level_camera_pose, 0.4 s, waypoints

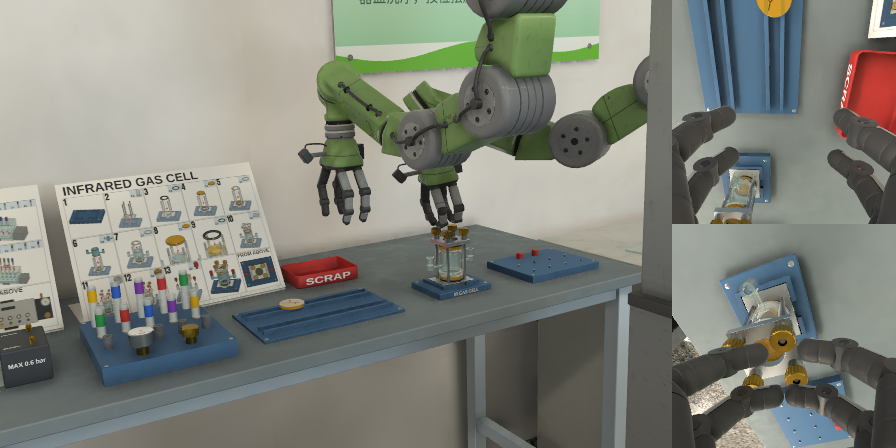R 208 334 1457, 13 99 3, -19 0 98, 19, tips 16 -18 132, 18 17 131, -18 8 130, -18 -8 129. L 1 288 1420, 0 100 0, -45 0 89, 74, tips 19 45 146, 18 -45 147, -18 -45 146, -18 45 146. Base. Camera 467, -1 21 98, 100 5 0
R552583614513599503481500598019t500500500i500500500m500500500r500500500 L500572605500600500455500589074t500500500i500500500m500500500r500500500 B500500500

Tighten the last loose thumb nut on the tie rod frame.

R553582613509599510427500568028t502496499i500506499m500513500r500487501 Lr500501500
